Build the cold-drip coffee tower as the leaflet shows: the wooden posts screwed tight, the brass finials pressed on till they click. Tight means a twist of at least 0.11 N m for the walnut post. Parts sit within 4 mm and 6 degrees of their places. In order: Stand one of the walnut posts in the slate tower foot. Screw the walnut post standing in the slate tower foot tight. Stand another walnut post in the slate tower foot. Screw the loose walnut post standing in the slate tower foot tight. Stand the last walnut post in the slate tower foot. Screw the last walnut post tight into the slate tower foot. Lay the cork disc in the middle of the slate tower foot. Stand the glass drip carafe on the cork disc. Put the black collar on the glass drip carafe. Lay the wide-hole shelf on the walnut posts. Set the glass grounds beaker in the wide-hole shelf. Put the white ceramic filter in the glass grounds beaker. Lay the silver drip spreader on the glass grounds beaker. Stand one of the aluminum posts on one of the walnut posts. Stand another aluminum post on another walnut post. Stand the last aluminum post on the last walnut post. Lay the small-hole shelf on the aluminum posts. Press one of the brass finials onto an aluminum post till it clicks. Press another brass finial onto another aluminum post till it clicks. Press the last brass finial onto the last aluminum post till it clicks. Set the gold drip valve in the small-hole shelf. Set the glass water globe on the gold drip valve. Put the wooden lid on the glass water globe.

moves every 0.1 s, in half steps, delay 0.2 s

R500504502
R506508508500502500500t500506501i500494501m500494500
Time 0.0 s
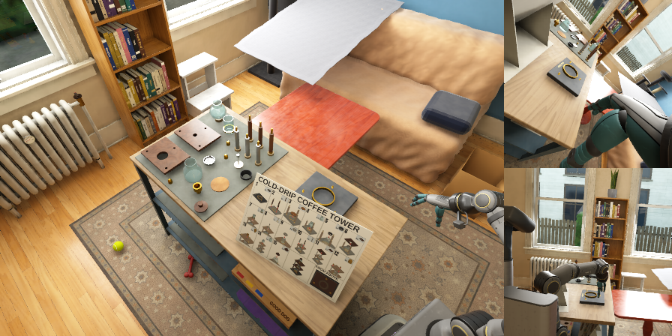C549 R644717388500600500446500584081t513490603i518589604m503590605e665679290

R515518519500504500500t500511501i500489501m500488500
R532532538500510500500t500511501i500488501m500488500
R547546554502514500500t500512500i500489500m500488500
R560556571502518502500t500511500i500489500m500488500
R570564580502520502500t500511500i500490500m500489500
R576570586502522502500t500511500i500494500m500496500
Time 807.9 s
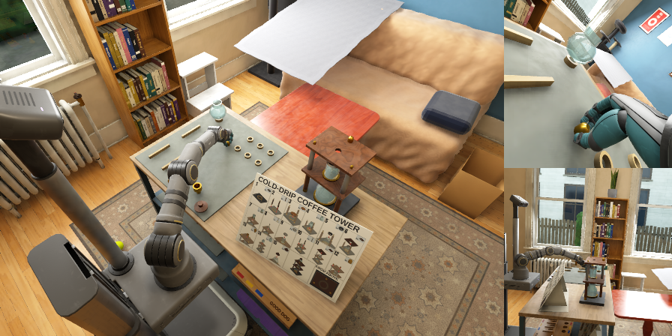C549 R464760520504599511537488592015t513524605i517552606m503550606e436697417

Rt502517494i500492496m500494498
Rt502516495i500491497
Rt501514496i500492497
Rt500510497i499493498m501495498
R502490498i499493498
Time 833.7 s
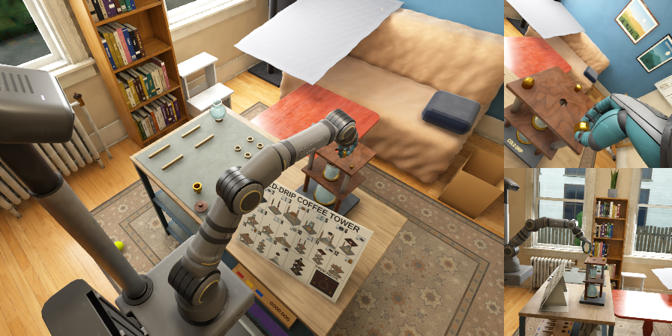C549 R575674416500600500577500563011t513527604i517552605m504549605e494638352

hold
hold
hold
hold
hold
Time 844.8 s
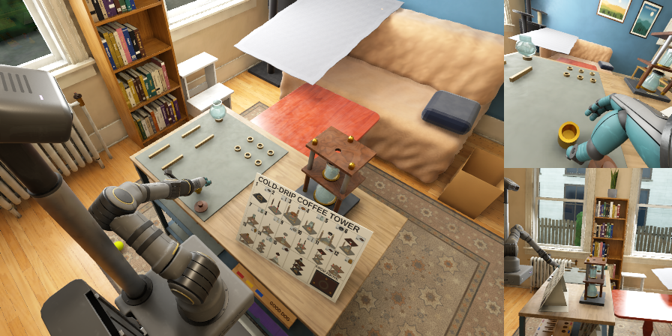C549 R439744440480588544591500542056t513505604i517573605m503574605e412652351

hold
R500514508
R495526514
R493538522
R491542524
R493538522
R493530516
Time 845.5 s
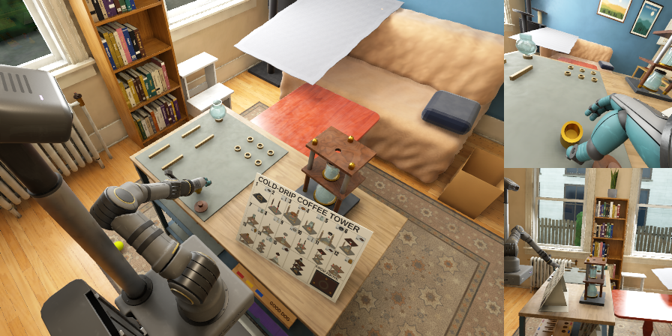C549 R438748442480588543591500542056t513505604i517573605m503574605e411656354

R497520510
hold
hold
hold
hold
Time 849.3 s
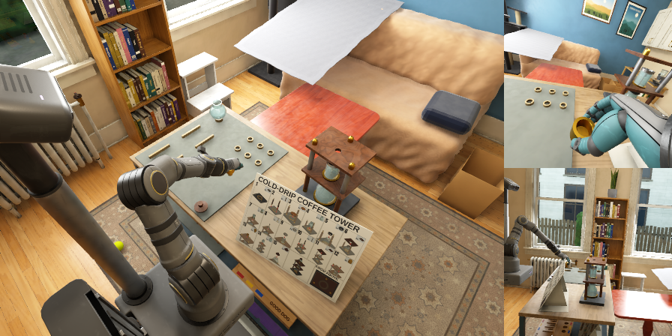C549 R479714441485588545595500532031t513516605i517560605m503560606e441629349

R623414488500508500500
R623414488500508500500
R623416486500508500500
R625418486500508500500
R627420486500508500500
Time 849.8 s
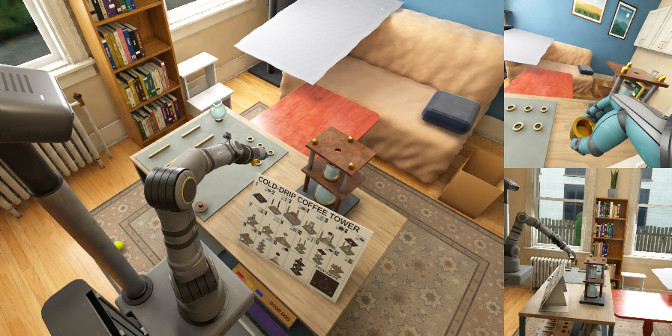C549 R503697439487588546596500527031t513516605i517560605m503560606e457623343

R629424487500508500500
R629426487502508500500
R631428487500508498500
R631430487500508498500
R633432487500508498500
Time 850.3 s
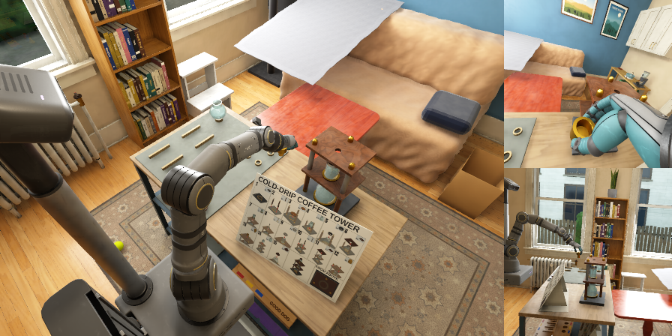C549 R528681436490588547598500521031t513516605i517560605m503560606e466623343

R633434487502508500500
R637444489502512500500
R641460491502518500500
R636488497500522498500
R624518500500524498500
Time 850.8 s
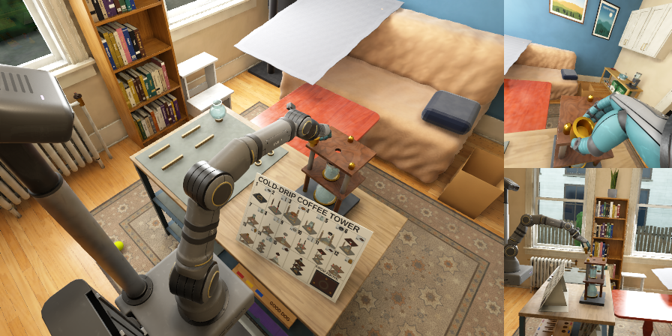C549 R555669434493588547599500514031t513516605i517560605m503560606e477629351

R596540501500520498500
R560548501
R530542500502508498500
hold
hold
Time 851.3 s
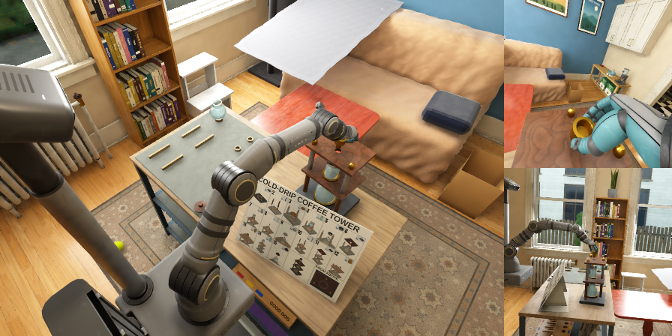C549 R573674435499588548600500502031t513516605i517560605m503560606e487638359

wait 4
R500502498
hold
hold
hold
R500502498500500502500m501494497
hold
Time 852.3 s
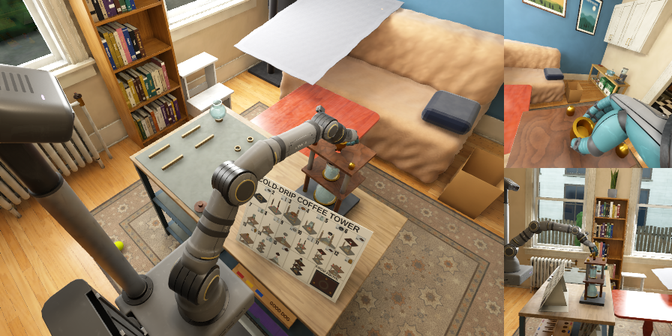C549 R573676435500588548600499501031t513516605i517560605m503560606e487638359

R498506500
R498510500
R496514500
R498516500
R500516500
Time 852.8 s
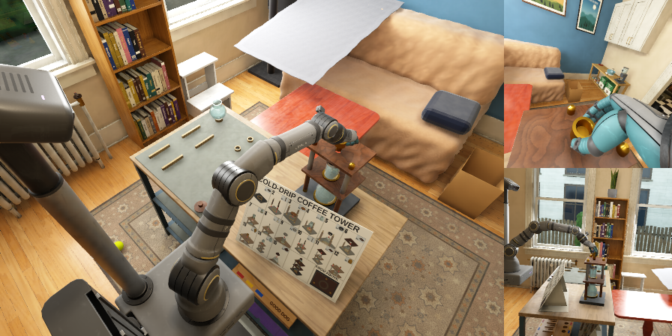C549 R573677435499588548600500501031t513516605i517560605m504560605e487639359

R500516498
R500518498
R500518498
R500518498
R500518498
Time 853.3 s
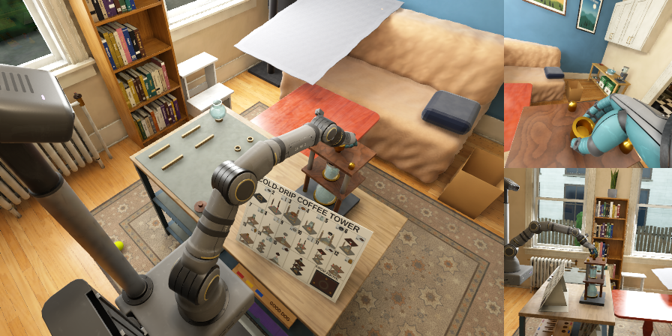C549 R573680435499588548600500501031t513516605i517560605m504560605e486639359

R500518498
R500516498
R500516498
R500516498
hold
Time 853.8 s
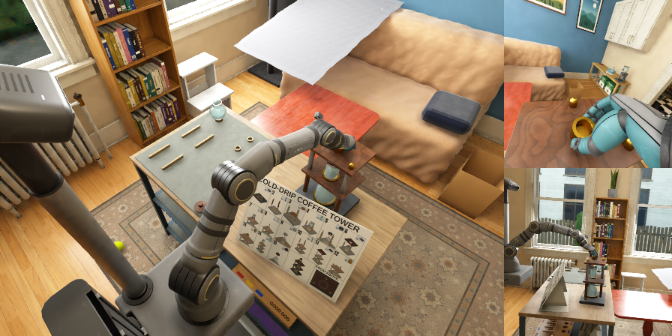C549 R573683435499588548600500501031t513516605i517560605m504560605e486639360

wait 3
Rt501507499i500496499m500497500
Rt499500500i500499500m500499500
Rt500499500i500501500m500501500
Rt500499500i500502500m500502500
Rt500498500i500502500m500503500
Rt500497500i500503500m500503500
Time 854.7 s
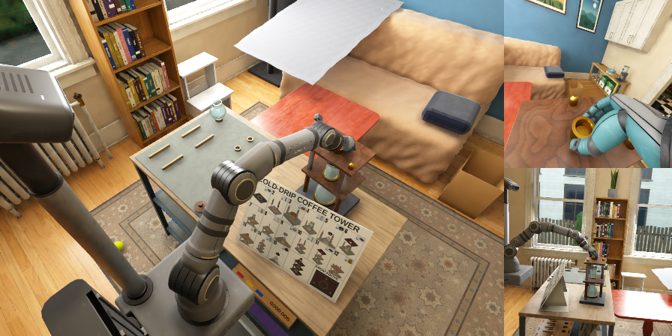C549 R572684435499588548600500501035t513514605i518562606m504562605e486639360

Rt500492500i500510500m500510500
Rt499488500i500514500m500517500
Rt499486500i500515500m500523500
R502504500m499521499
Rm499515498
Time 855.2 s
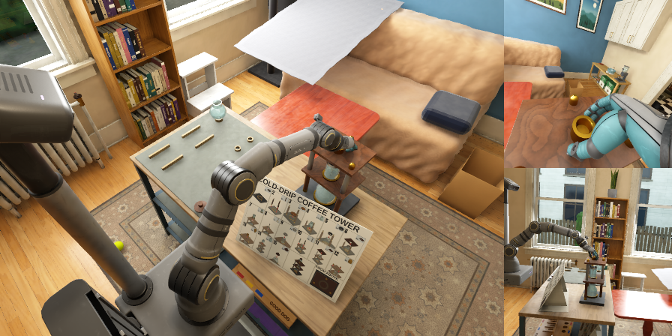C549 R572684435499588548600500501061t513503605i518576606m504577605e486639360

Rt500499500
Rm499503500
Rm500495502
Rm500491502
R500502498m500489502
R500494494m500491501
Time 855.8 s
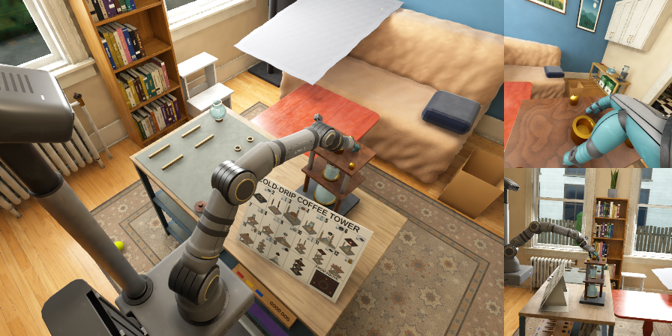C549 R573684435500588548600500501075t512498605i518580606m503590604e486639360

R501480486m500492501
R497460478
R489442471m500499500
R467434478502498500500m500502500
R434440493504496500500
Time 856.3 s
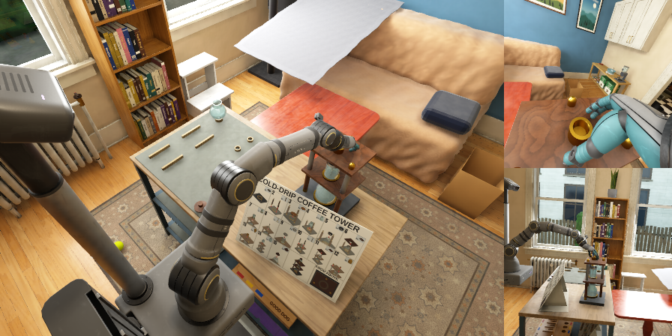C549 R572680433499588548600500501069t512498605i518580606m503578606e485637358

R407456517506494500500
R392478541508492500500
R397496555508490500500
R411510560508490500500
R431516553506492500500
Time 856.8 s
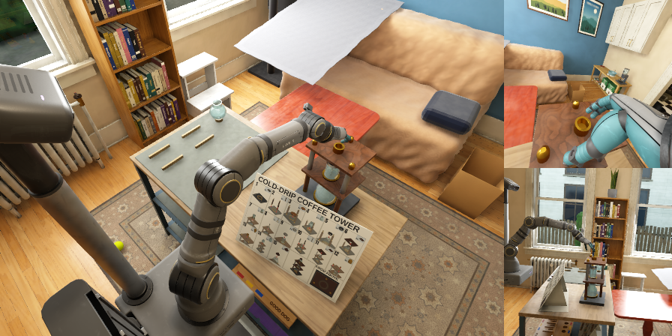C549 R558671435498586551600500504070t513498605i518580606m503580606e475629352

R452514540
R471512525
R485508513502498502500
hold
hold
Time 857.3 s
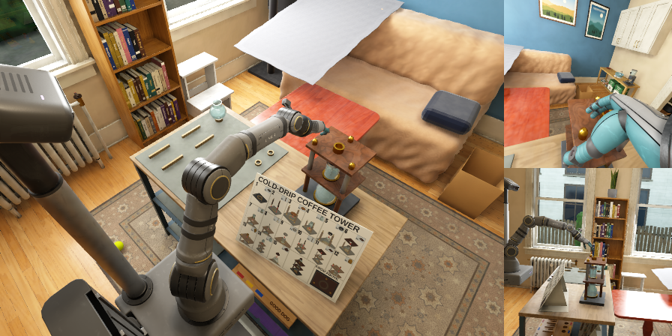C549 R546672443496584554600499508070t513498605i518580606m503580606e472629354

hold
hold
B499501500
B498505500
B495510500
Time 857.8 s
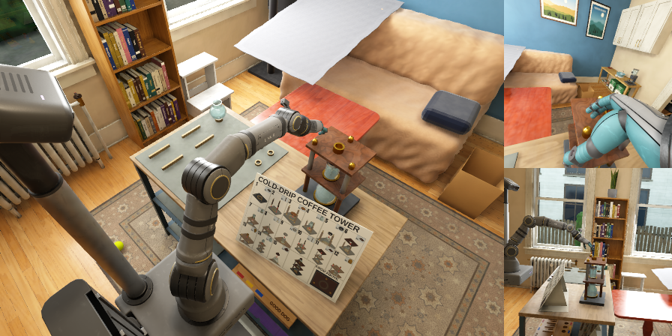C549 R545673444495584554600500509070t513498605i518580606m503580606e472629354

B492515500
B489521501
B487526501
B485532501
B484536501
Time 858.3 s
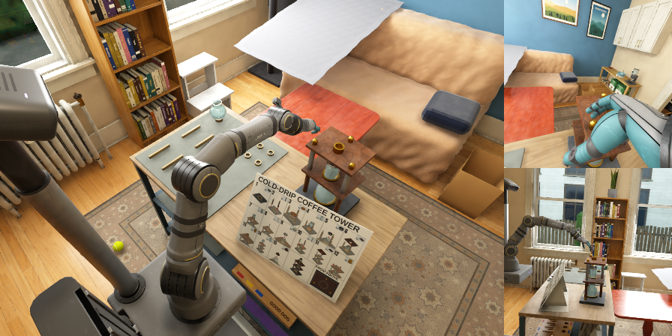C549 R535672446495584555600500509070t513498605i518580606m503580606e462629356

R513510513 B482541501
B479546501
B475550501
B472554502
B469557502
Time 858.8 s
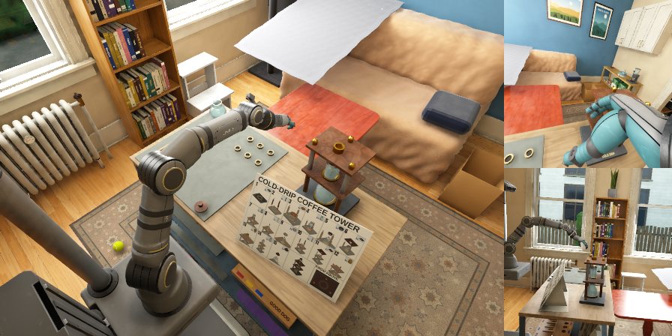C549 R513673454495584554600500510070t513498605i518580606m503580606e443632367

B468561502
R506500506 B467563502
B467566502
B466568502
B465570502
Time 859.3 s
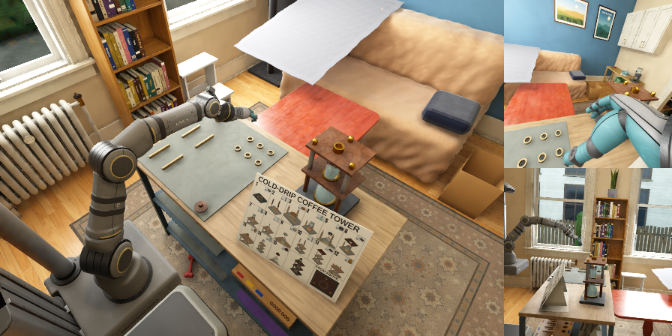C549 R479673464494584554599500510070t513498605i518580606m503580606e409632377

B464571502
B464572501
B464572502
B464572502
R506500504 B464571502
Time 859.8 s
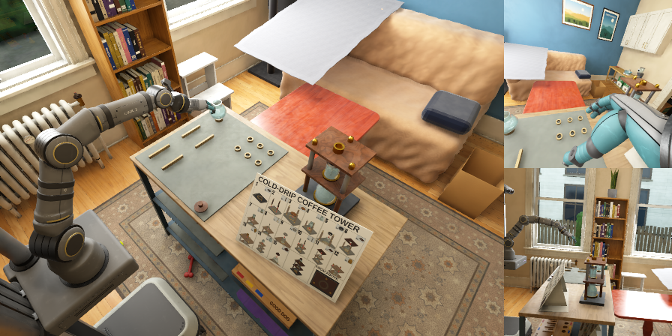C549 R440673476494584554599500511070t513498605i518580606m503580606e371632388

B465571502
B466569502
B466567502
B467565502
B469563502
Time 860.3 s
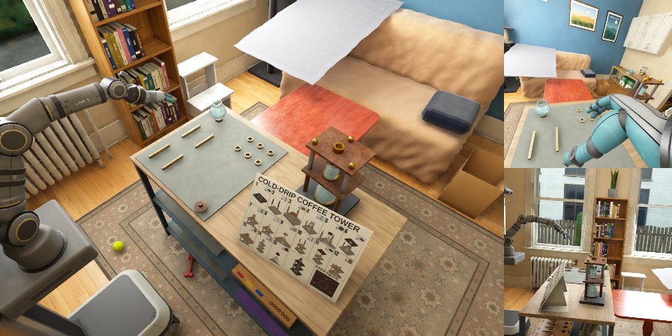C549 R401673488494584554599500512070t513498605i518580606m503580606e333632399

B470560501
B472556501
B473553501
B476549502
B478544501
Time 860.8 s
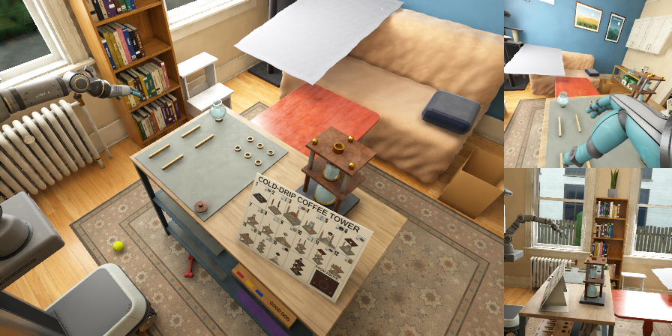C549 R369673497493584554599500512070t513498605i518580606m503580606e301632408

B480539501
B482535501
B485531501
B489525500
B492519501
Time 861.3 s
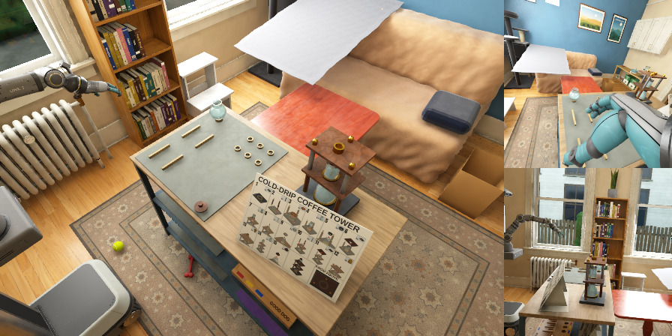C549 R347674504493584554599500512070t513498605i518580606m503580606e279631413

B495513501
B497508501
B498505500
R500502498 B498508496
B497516488
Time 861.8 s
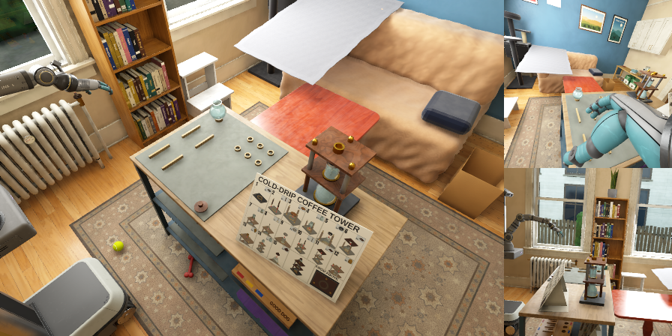C549 R341673506493584554599500512070t513498605i518580606m503580606e271629413

B494527479
B492538471
B490547464
B489555458
B487562453
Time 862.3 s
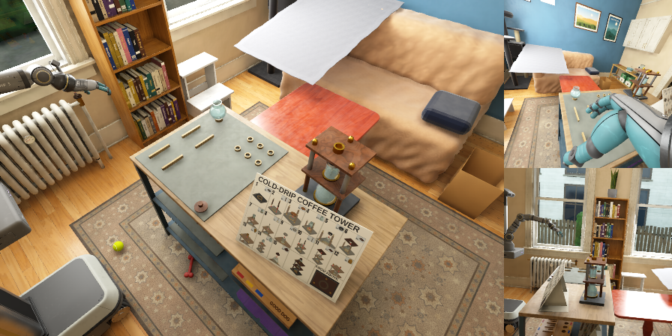C549 R338673506497584555600500505070t513498605i518580606m503580606e261629419

B487567449
R500500502 B487571447
B487572445
B488572445
B489570446
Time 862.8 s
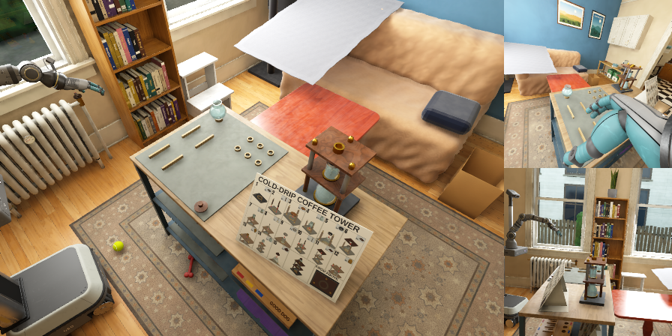C549 R332672506507584554599500487070t513498605i518580606m503580606e241629435

B490567449
B491562453
B491555459
B491546466
B491536473
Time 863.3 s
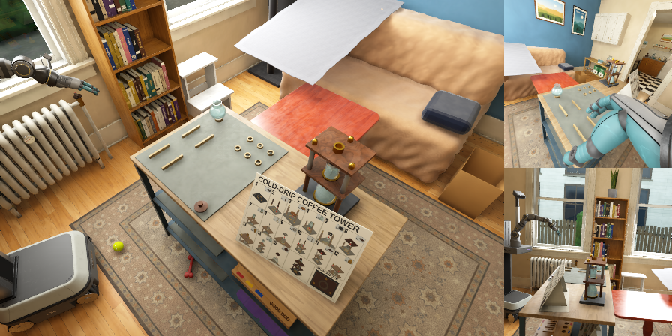C549 R328673509516584552596500471070t513498605i518580606m503580606e228631455

B493525481
B495514489
B498506495
B500506494
B502512488
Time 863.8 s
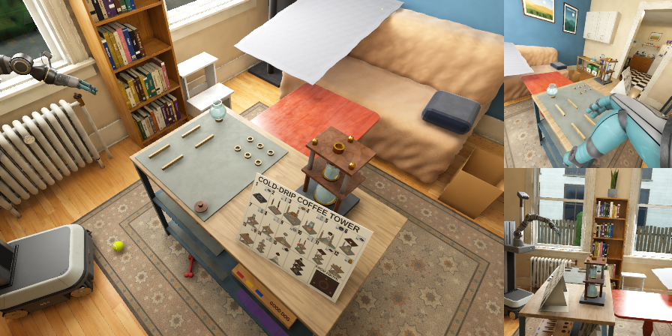C549 R326673510519584551594500465070t513498605i518580606m503580606e223631463

B503521479
B504529471
B505536463
B506543457
B507549450
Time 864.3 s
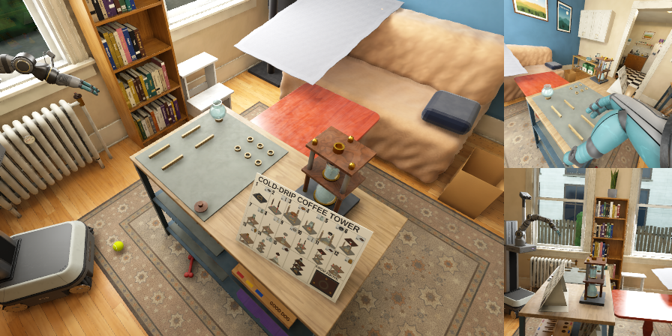C549 R330673509523584550591500458070t513498605i518580606m503580606e223631471

B508555444
B509560438
B510565434
B511569430
B512572426
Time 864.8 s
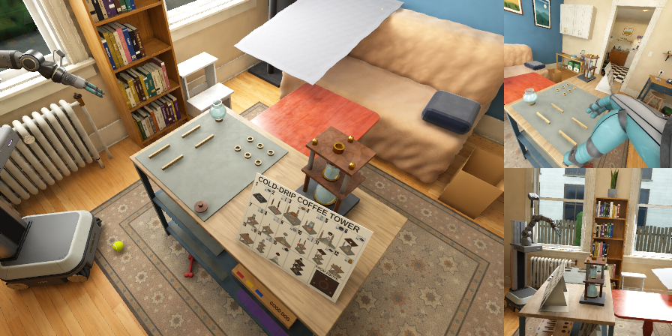C549 R338673507532584544580500440070t513498605i518580606m503580606e225631490

B513575423
B513576422
B513577421
B513577421
B513577422
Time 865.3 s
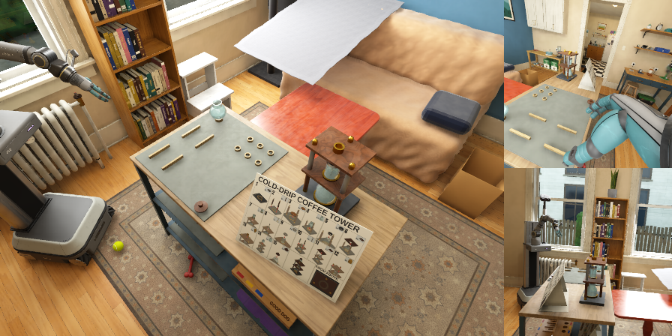C549 R347673501543584534562500421070t513498605i518580606m503580606e234631514

B513576424
B513574427
B512570428
B511565432
R502496496 B510561437
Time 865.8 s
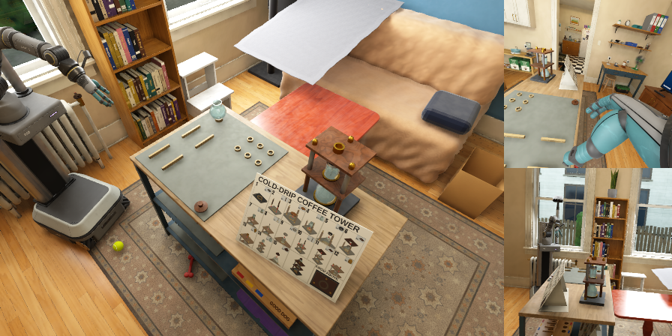C549 R356673493550584522539500408070t513498605i518580606m503580606e251632533

B509556442
B507551448
R506500492 B506544455
B505537462
R504500492 B504530469
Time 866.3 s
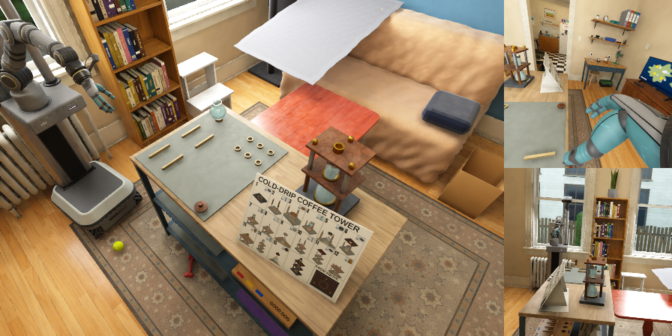C549 R360673486553584511520500402070t513498605i518580606m503580606e265632546

B503523476
B502515484
B501508493
B505507499
B515514501
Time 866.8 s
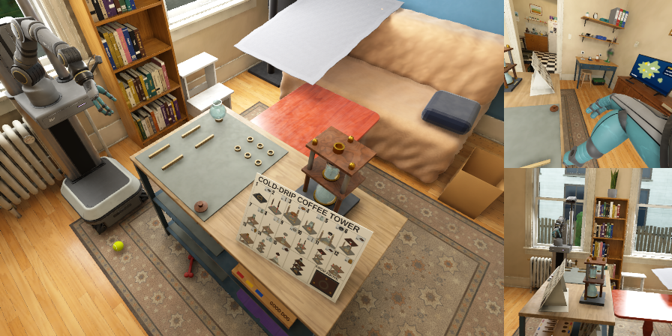C549 R361673482554584507513500401070t513498605i518580606m503580606e271632549

B527525501
B537534501
B541539501
B540538501
R502498496498500500500 B533531501
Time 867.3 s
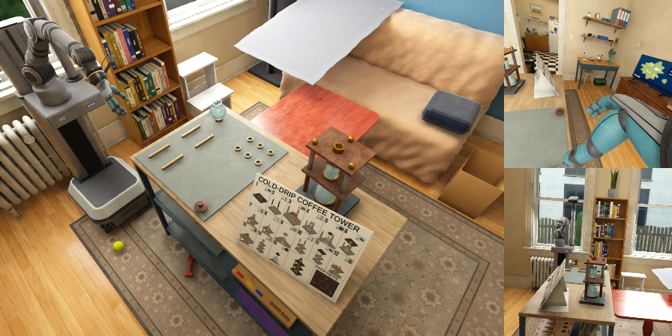C549 R380673483554584508513500401070t513498605i518580606m503580606e290632550

B523521501
hold
hold
hold
hold
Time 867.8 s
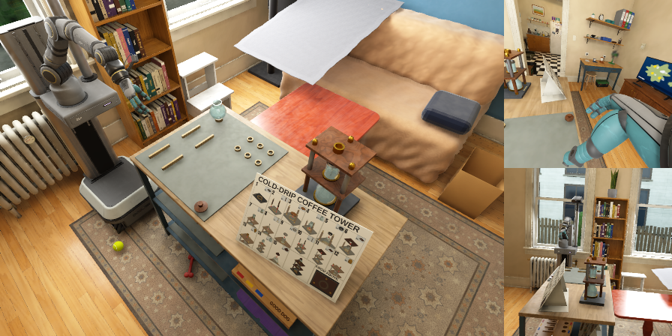C549 R393673484554584507514500401070t513498605i518580606m503580606e303632551

hold
hold
hold
R512512509500498498500
R521524527
R533542554502496496500
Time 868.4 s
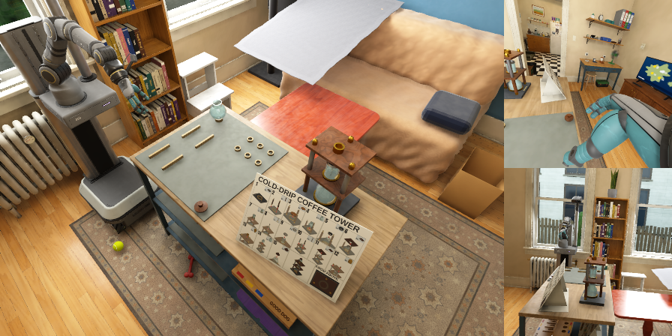C549 R393673484554584507514500401070t513498605i518580606m503580606e303632551

R542554576502494494500
R549566593502492494500
R555572601500490492500
R557574605500490492500
R557576607500490492500
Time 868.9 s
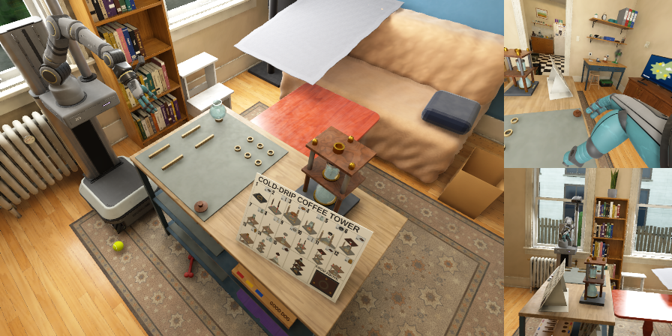C549 R400682497557582510517500401070t513498605i518580606m503580606e305632557

R557574607502492492500
R557576609502492492500
R557576609502492492500
R557576609502490492500
R559576609503490490500
